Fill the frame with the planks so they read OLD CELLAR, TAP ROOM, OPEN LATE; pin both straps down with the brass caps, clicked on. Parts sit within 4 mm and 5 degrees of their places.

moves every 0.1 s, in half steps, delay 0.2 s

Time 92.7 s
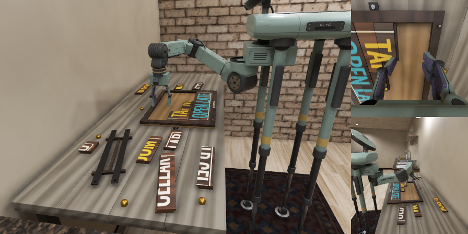C525 R480600510500600500402500518064e525549588

R494502414
R492500396e433506423
R489500386e425520410
R489504380e431516402
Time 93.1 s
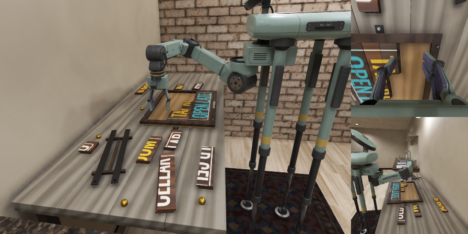C525 R478601492500600500402500518064e514547575

R490504382500502500500e445502400
R490502382
R490500382
R489500380
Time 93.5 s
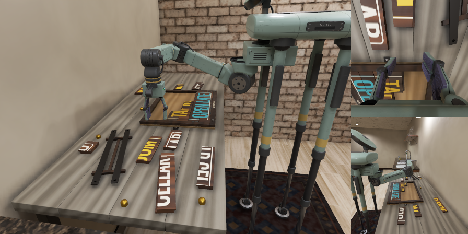C525 R476601471501600501402501519064e503549559

R490502383
R491506394
R492510408
R491512433
